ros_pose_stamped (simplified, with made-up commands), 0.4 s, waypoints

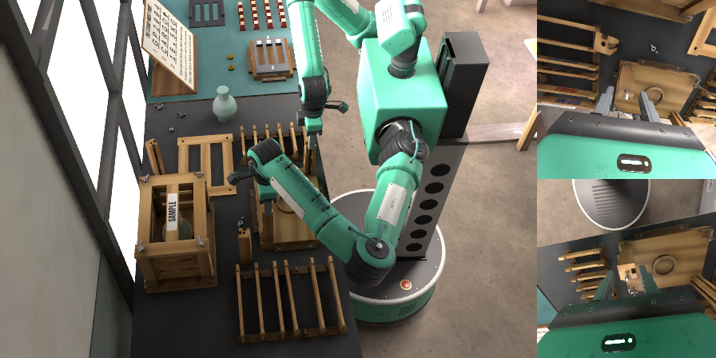R 318 82 199, 0 0 -100, -8 100 -1, 46. L 458 335 205, 0 -1 -100, 8 -100 1, 46. Base. Camera 446 1278 1472, 0 -63 -77, -100 1 -2
right_pose: {position: {x: 0.3183, y: 0.0823, z: 0.1986}, orientation: {x: -0.040, y: 0.999, z: -0.003, w: 0.001}}
right_gripper: {position: 0.0456}
left_pose: {position: {x: 0.4580, y: 0.3351, z: 0.2054}, orientation: {x: 0.999, y: 0.041, z: -0.001, w: 0.004}}
left_gripper: {position: 0.0465}
base: {forward: 0.0000, left: 0.0000, turn_left: 0.000}

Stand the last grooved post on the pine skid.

right_pose: {position: {x: 0.3181, y: 0.0829, z: 0.2557}, orientation: {x: -0.040, y: 0.999, z: -0.003, w: 0.000}}
left_pose: {position: {x: 0.4584, y: 0.3352, z: 0.2551}, orientation: {x: 0.999, y: 0.042, z: -0.001, w: 0.004}}
